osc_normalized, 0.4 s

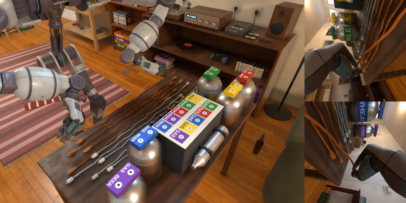R 540 -378 90, 1 -82 -57, 99 -5 9, 1, tips 21 43 153, 25 73 155, 9 55 79. L 532 332 91, 2 81 -59, -100 -3 -8, 3, tips 21 -40 153, 25 -70 155, 9 -56 78. Base. Camera 1249 -584 781, -51 59 -63, 76 65 -1

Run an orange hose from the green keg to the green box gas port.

[0.272, 0.337, 0.357, 0.258, -0.081, -0.164, 0.99, 0.000, 0.000, 0.000, -0.003, -0.006, 0.000, 0.000, 0.000, 0.000, 0.098, 0.112, 0.464, -0.297, -0.086, 0.231, 1.00, 0.009, -0.072, -0.036, 0.014, 0.070, -0.041, 0.000, 0.000, 0.000, 0.000, 0.000, 0.000]
